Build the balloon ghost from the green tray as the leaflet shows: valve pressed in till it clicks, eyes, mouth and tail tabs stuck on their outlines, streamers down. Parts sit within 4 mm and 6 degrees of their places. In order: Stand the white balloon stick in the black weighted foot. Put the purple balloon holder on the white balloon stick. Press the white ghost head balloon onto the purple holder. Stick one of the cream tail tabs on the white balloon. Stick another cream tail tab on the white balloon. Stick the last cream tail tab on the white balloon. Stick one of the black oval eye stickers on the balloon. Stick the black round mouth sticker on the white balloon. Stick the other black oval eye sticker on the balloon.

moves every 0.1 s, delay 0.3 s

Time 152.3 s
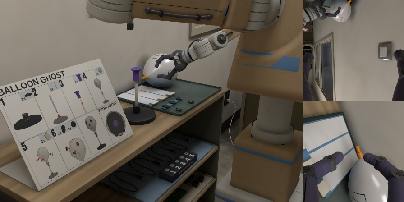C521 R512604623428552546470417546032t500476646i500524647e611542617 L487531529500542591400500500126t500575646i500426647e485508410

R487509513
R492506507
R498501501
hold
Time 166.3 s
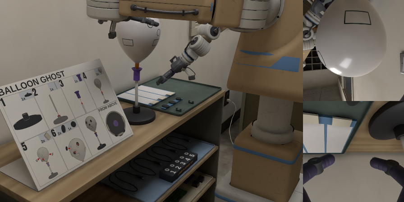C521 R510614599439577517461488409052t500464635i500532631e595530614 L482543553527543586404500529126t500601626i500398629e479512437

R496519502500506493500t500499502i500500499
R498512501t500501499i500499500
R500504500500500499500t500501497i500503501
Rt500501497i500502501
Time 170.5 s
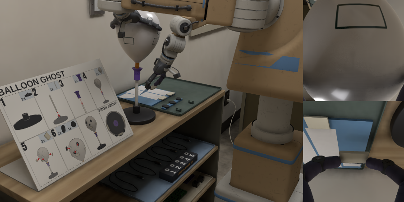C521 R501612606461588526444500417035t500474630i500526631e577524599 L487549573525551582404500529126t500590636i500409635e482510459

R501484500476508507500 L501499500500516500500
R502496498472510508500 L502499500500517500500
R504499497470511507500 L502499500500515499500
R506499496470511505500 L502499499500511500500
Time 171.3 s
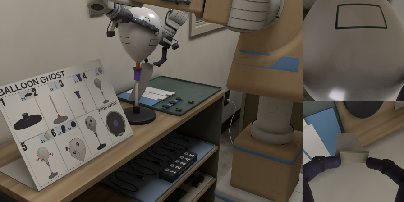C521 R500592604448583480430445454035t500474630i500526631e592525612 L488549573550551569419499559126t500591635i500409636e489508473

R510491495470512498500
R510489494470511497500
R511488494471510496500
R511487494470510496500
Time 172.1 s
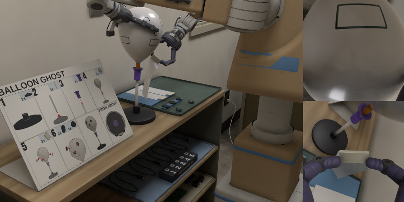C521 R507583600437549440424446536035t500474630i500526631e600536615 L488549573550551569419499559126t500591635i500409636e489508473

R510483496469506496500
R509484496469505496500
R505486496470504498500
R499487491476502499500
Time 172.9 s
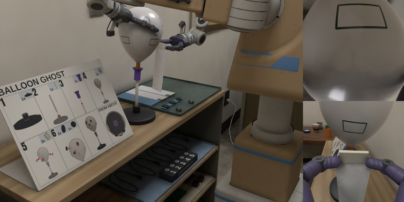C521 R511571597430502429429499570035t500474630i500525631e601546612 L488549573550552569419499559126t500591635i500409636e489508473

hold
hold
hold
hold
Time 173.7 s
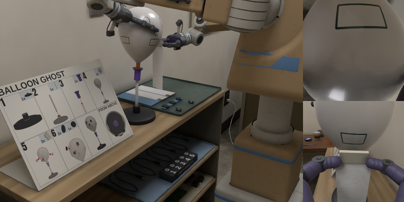C521 R509569595430500429429500570035t500474630i500526631e601546611 L488549573550551569419499559126t500591635i500409636e489508473

hold
hold
hold
R500496495498500501500
R497494493496500503500
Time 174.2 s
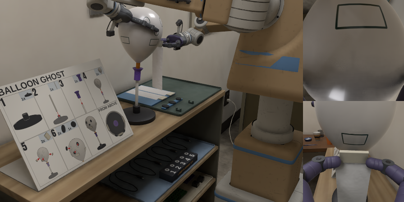C521 R509569594430500429429500570035t500474630i500526631e601547611 L488549573550551569419499559126t500591635i500409636e489508473

R496493492495500504500
R495492491495500504500
R495493490496501503500
R495493490
R496493491
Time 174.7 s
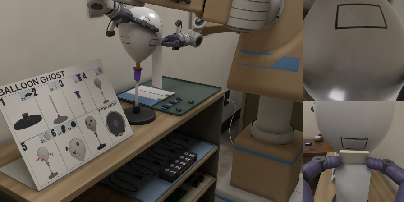C521 R507567592430493429429501570035t500474630i500526631e599548609 L488549573550551569419499559126t500591635i500409636e489508473

R497494493
R498495494
R498495494
Rt500504498i500494498
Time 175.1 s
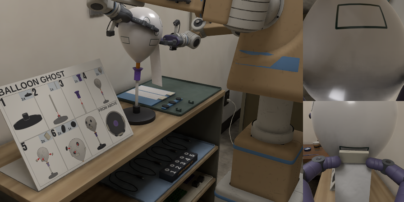C521 R504565589430490430429501571035t500474630i500526631e598549608 L488549573550551569419499559126t500591635i500409636e489508473

Ri500493498
Rt500505498i500492497
Rt500506498i500491497 L503499499
Ri500490496
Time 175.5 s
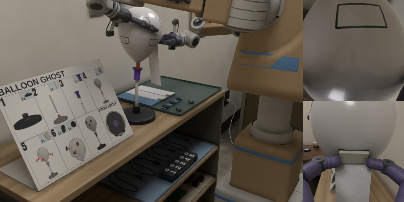C521 R503564589430490430429502571035t500474630i500526630e598550607 L488549572550551570419500559126t500591635i500409636e489508473

Rt500507497i500489496
hold
hold
hold
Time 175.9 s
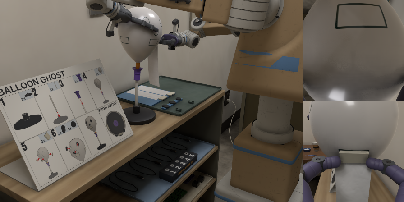C521 R503564589430490430429502571035t500474630i500526630e598550607 L487549572550551570419500559126t500591635i500409636e489508473

hold
hold
hold
Rt500505498i500491497
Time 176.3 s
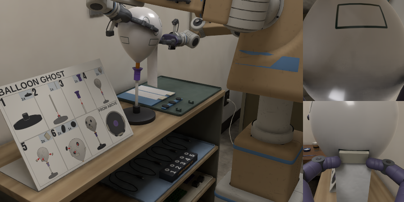C521 R503564589430490430429502571035t500474630i500526630e598550607 L488549572550551570419500559126t500591635i500409636e489508473

Rt500502499i500497499
Rt500499500i500501500
Rt500497500i500503500
Rt500494500i500506500
R501497496t500492502i500508502
Rt500495502
Rt500498501i500502501
R503499498
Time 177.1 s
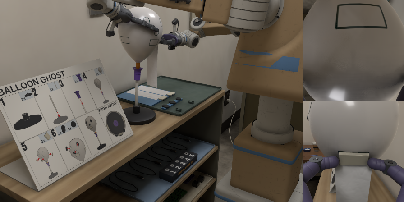C521 R503564588430490430429501571046t500468630i500531631e597550607 L488549573550551570419499559126t500591635i500410636e489508473

R508502504t500501500
R514507510
R518510514502500500500
R518511515506499499500
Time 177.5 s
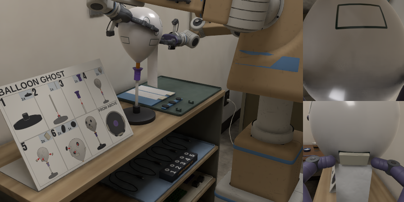C521 R504565589430490430429501571051t500466631i500533632e598549608 L488549573550551569419499559126t500591635i500410636e489508473

R514511512515499498500
R510512508524498497500
R508515507528497497500
R507518508530495498500
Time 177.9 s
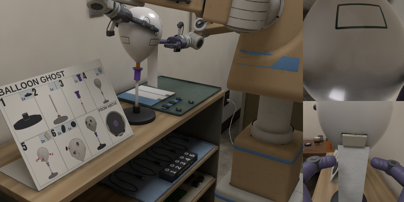C521 R510571596430498429429495570050t500467631i500533632e601546611 L488549573550551569419499559126t500591635i500409636e489508473

R506520508531493499500
R506522508530491500500
R506524508530489501500
R506525508530488501500
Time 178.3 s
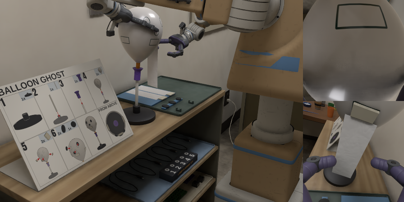C521 R513581601436535431423466554050t500467631i500533632e602538615 L488549573550551569419499559126t500591635i500410636e489508473

R506525508529488501500
R506526507528487502500
R506525506527486502500
R505524506528485502500
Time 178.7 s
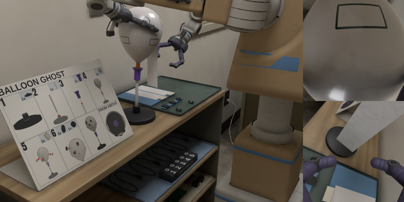C521 R515592605446559440418449524050t500467631i500533632e598531615 L488549573550551569419499559126t500591635i500410636e489508473

R505523505527485502500
R505522504527485502500
R505520504527484503500
R505518503527485502500
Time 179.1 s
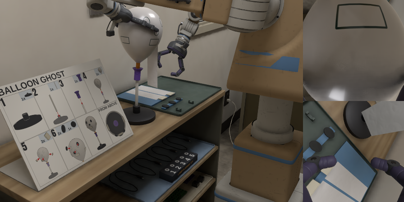C521 R518606610456580459419445478050t500467631i500533632e597529615 L488549573550551569419499559126t500591635i500410636e489508473

R504517502527485502500
R504513501527486501500
R504510500528487500500
R502507498529489500500
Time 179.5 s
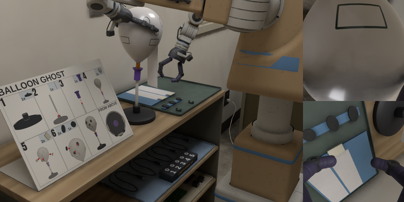C521 R519614612460589481429456445050t500467631i500533632e598529616 L488549573550551569419499559126t500591635i500410636e489508473

R501504497529491500500
R499504497527493499500e479498487
R496510500518496499500
R494516502509499500500
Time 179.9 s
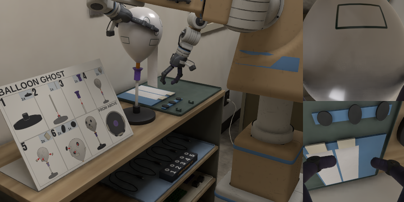C521 R520618613461591512441485420050t500467631i500533632e596528614 L488549573550551569419499559126t500591635i500410636e489508473

R497512502
hold
R501499499
hold
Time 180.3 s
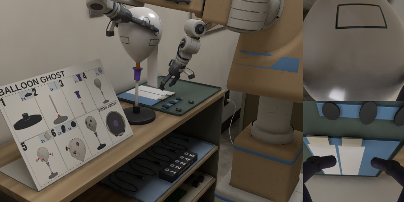C521 R518623614461588526444500417050t500467631i500533632e590530610 L488549573550551569419499559126t500591635i500410636e489508473

R500500499i500499500
R498505502t500500499
R496512505500501500500
R494516506
R494516506500501500500
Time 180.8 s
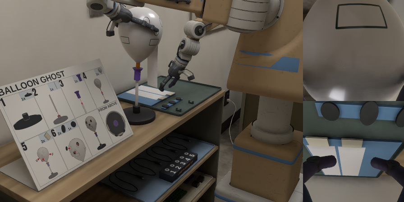C521 R517624614461588526444500417050t500467631i500533632e589531609 L488549573550551570419499559126t500591635i500410636e489508473

R496515505
R497512502
R499509500500500500500
R500506499
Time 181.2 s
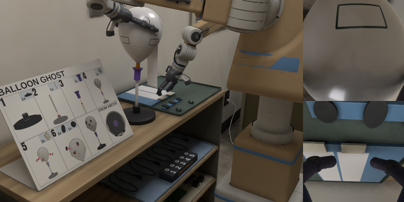C521 R515632617462588526443500418049t500467631i500532632e586537605 L488549573550551570419499559126t500591635i500410636e489508473

R501502500
hold
hold
hold
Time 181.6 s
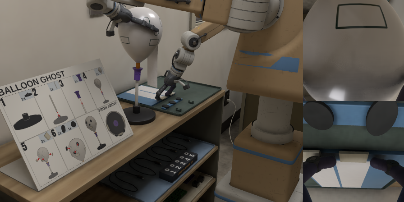C521 R514636618462589526443500418049t500467631i500532631e585539603 L488549573550551570419499559126t500591635i500410636e489508473

R502498499i500501500
hold
hold
hold
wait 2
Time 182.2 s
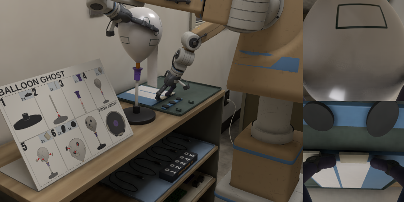C521 R514636618462589526443500418050t500467630i500533631e586539604 L488549573550551569419499559126t500591635i500410636e489508473

R500498501
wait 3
Rt500505499i500495499
hold
Rt500504500
Rt500507500i500495500
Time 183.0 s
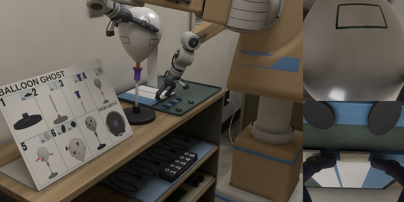C521 R514636618462589526443500418049t500467630i500533631e585539603 L488549573550551570419499559126t500591635i500410636e489508473

Ri500495500
Ri500495500
Rt500499499i500498499
Rt500501498i500494498
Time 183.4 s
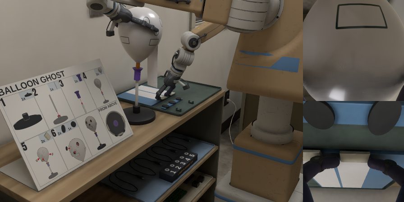C521 R514636618462589526443500418036t500474630i500527631e586539603 L488549573550551570419499559126t500591635i500410636e489508473

Ri500495498
Rt500503499i500494498
Rt500504499i500494498
hold
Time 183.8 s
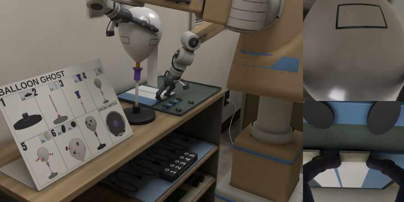C521 R514636618462589526443500418036t500474629i500526630e585539603 L488549573550551570419499559126t500591635i500410636e489508473

Rt500503499i500496499
R501493500
R500481501
R497465502
R495450503i500495498e498468508
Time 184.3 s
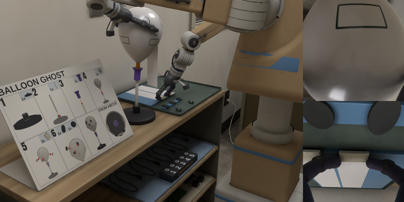C521 R514635618462589526443500418036t500474630i500526630e586539604 L488549573550551570419499559126t500591635i500410636e489508473

R494440503t500504499i500494498
R493434504t500505498i500492497
R494437504497502501500i500491497 L502499498500497500500
R494443504491505504500t500506497i500490496 L502499499500492500500
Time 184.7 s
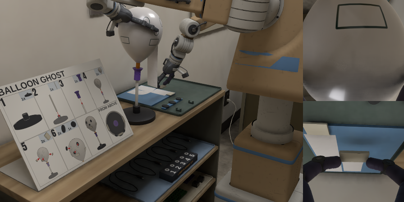C521 R511615620461588527443500418035t500474630i500526630e587526608 L488549573550551569419499559126t500591635i500410636e489508473

R494457503484508508500t500507497i500489496 L502500498500487500500
R495476502478511510500 L501499498500484500500
R496491499474513511500 L501499499500482500500
R496496497473514511500e515513509 L501499499501481500500
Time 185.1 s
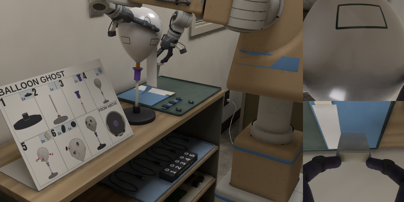C521 R508592622457588518438486423035t500474630i500526630e591515613 L488549573542552574413500550126t500591635i500410636e486509467

R497497496473514509500 L501499498501481500500
R498497494473514508500 L501499498500481499500e497502491
R498496492472515507500 L501499499500481500500
R499495490472515505500 L501499499500482500500
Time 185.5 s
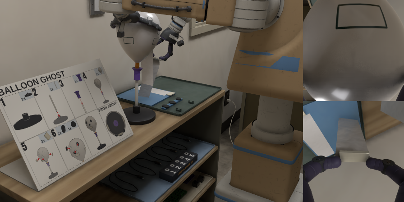C521 R506590620445584495429451450035t500474630i500526631e598520617 L487549573521551583403499524126t500591635i500410636e482511458

R500495488472515504500 L501499499500482500500
R500494486473515503500 L501499499500482500500
R501493484472514502500 L501499499500481500500
R503491483472514502500 L500499499500481500500
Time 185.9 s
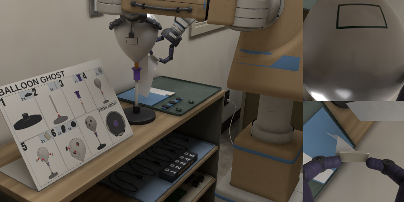C521 R505588616435572476427432492035t500474630i500526631e603527618 L486549573497552586400500497126t500591635i500410636e482511457

R505490481472515501500 L501499499500482500500e508492518
R506490479472515500500 L501499499500485500500
R507488477471514500500t500506498i500490496 L501499499500489501500
R509486476472514501500t500507497i500489495e523520499 L500499499500494501500
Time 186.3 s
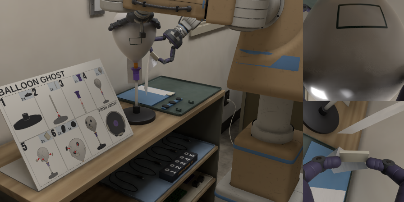C521 R505585609427558464432436536035t500474630i500526631e610535619 L486549572475552582405500470126t500591635i500410636e484509463

R511486475472514500500e526519498 L500499499500498500500
R512484473472514500500
R513482473472514501500
R515481473471515502500
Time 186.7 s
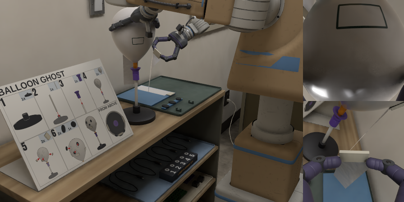C521 R508579599419542460444460572035t500474630i500526631e621544619 L486549572466551579408500460126t500591635i500410636e486507467

R516481474472515502500
R514481477474515504500
R505483482479512505500
R490487487488507503500
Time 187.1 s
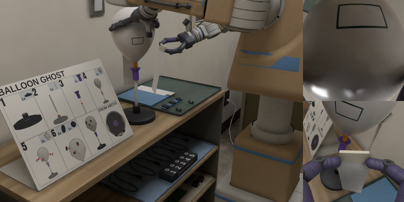C521 R514571589410525465463495593035t500474630i500526631e634553616 L486549572466551579408500460126t500591635i500410636e486507467

R484490491t500505498i500492497
R490494495499500501500t500503499i500495498
R498497497500500501500
hold
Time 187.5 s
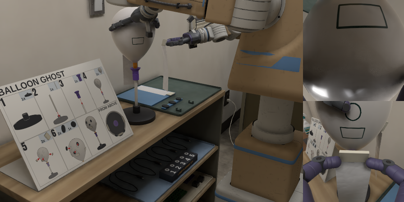C521 R511565583405515472474513596035t500474630i500526631e634559612 L485549572466551579408500460126t500591635i500410636e486507467

R501499499
hold
hold
hold
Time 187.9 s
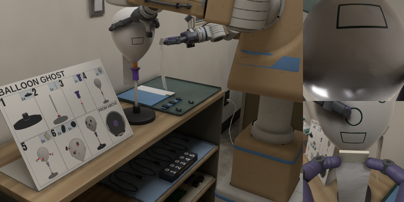C521 R511565583405514472474513596035t500474630i500526631e634560612 L486549572466552579408500460126t500591635i500410636e486507467

hold
hold
hold
R493495496
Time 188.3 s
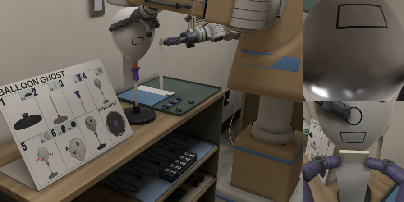C521 R511565583405514472474513596035t500474630i500526631e634560612 L486549572466552579408500460126t500591635i500410636e486507467

R486492494501500499500
R485492494
R487493494
R490495495
R493496496
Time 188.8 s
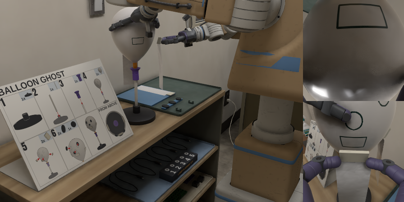C521 R507564582405515472474513596035t500474630i500526631e628560611 L486549572466552579408500460126t500591635i500410636e486507467

R494496497e491496501
R494496498
hold
Ri500494498
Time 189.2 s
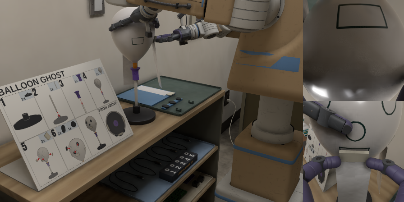C521 R503562581405515472474513596035t500474630i500526631e624559611 L486549572466552579408500460126t500591635i500410636e486507467

Rt500504499i500493498
Rt500505498i500491497
hold
Rt500506498i500489496
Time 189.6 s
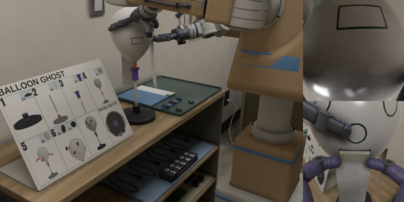C521 R502562581405515472474513596035t500474630i500526630e623559611 L485549572466551579408500460126t500592635i500412637e486507467

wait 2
Rt500505498i500491497 Lt500497502i500505502
Rt500502499i500497499 Lt500499501i500501501
Rt500499500i500501500 Lt500501499i500499499
Rt500496500i500503500 L502499499t500503498i500496498
Rt500494500i500505500 Lt500504496i500494497
R500498498t500493502i500507503 Lt500509492i500488493
Rt500496502i500505502 Lt500509492
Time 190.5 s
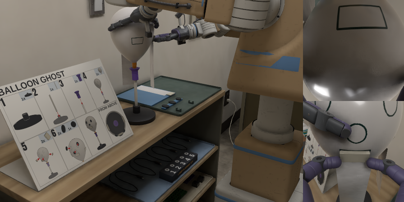C521 R502562581405515473474513596036t500474630i500527630e623559611 L485549572466552579408500460126t500594633i500411636e486507467

Ri500502501 Lt500504496
R502499499 Li500497498
R510502501
R518505503501499500500 Lt500501499
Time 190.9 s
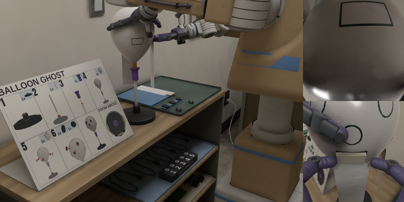C521 R502562580405515472474513596050t500467631i500533632e623559611 L486549572466551579408500460126t500602627i500400630e486507467

R524507505503498499500
R524507506506497499500 L501498497
R517507506513493497500 L504494491
R510507506520489496500 L506489485
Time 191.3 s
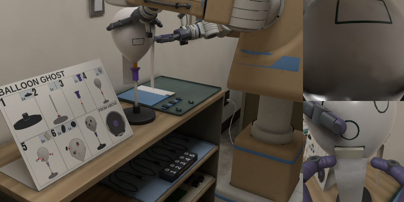C521 R507563582405516472473512596050t500467632i500533632e630558612 L486549572466551579408500460126t500601627i500397629e486507467

R506509508525487496500 L507486480
R505511509526485496500 L508486479500501500500
R505512511526484496500 L508487479500504500500
R505515513526484497500 L505487480500509500500
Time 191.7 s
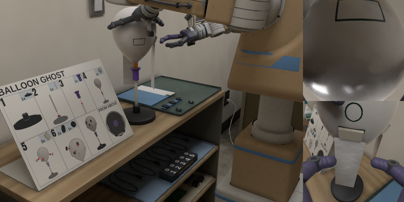C521 R513568585410527466462491592050t500467632i500533632e632551617 L487546568466551579408500460126t500601627i500397629e485505463

R504517515526484498500 L498492486499516500500
R504518516525483499500 L492497493499522499500
R505520517525483499500 L489498497500525499500
R506522519525483500500 L488498498501526500500
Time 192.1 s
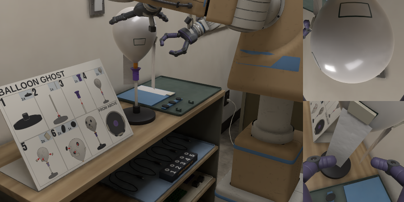C521 R516575590420545460442461571050t500467632i500533632e627543620 L490541560474551582405500469126t500601627i500397629e482505453

R507523520526482500500 L489498499501527500500
R507523520526483500500 L489499501501526500500
R507523521525483500500 L489499502500526500500
R508524522525483500500 L490499502501526499500
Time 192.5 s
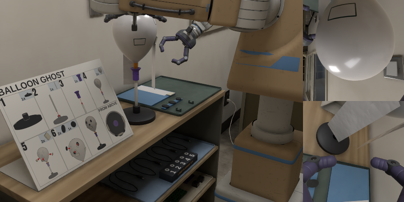C521 R518585599431561461428440535050t500467632i500533632e621538621 L486541560505552585400500506126t500601626i500397629e480510445

R508525523526482500500 L487500497503525498500
R508525523526483500500 L484502492506523497500
R508524521526484499500 L484501489507518496500
R509523520526484499500e491493500 L488500489505512497500
